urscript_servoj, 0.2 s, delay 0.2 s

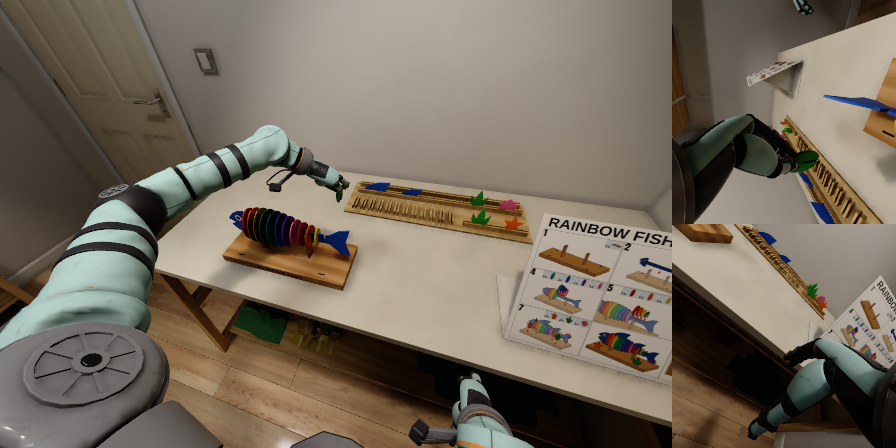R joints 17 21 -54 130 32 -125 103, 321 -60 824, 0 0 -100, 100 0 0, 81, tips 13 -11 103, 18 88 105, 3 89 106. L joints 56 72 -45 78 133 -57 -80, 609 345 996, 59 1 -81, -8 100 -5, 1, tips 13 -33 105, 17 -46 105, 4 -46 105. Torso joints 259. Base. Head 30 37. Camera 121 45 1393, 62 40 -67, 50 -87 -5
servoj([0.3015, 0.3667, -0.9456, 2.2755, 0.5606, -2.1891, 1.7986]) # right
rq_move(0) # right
set_thumb([0.013, -0.011, 0.103]) # right
set_index([0.018, 0.088, 0.105]) # right
set_middle([0.003, 0.089, 0.106]) # right
servoj([0.9704, 1.2548, -0.7885, 1.3529, 2.3261, -1.0034, -1.3936]) # left
rq_move(253) # left
set_thumb([0.013, -0.033, 0.105]) # left
set_index([0.017, -0.046, 0.105]) # left
set_middle([0.004, -0.046, 0.105]) # left
set_torso([0.259])
set_base([0.000, 0.000, 0.0000])
set_head([0.5235, 0.6469])

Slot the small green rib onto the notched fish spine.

servoj([0.3037, 0.3586, -0.9468, 2.2700, 0.5604, -2.1951, 1.7990]) # right
set_index([0.018, 0.089, 0.104]) # right
servoj([0.9672, 1.2526, -0.7851, 1.3430, 2.3342, -1.0087, -1.4026]) # left
rq_move(255) # left
set_thumb([0.015, -0.038, 0.104]) # left
set_index([0.017, -0.042, 0.104]) # left
set_middle([0.004, -0.045, 0.104]) # left
set_base([-0.009, -0.089, 0.1535])
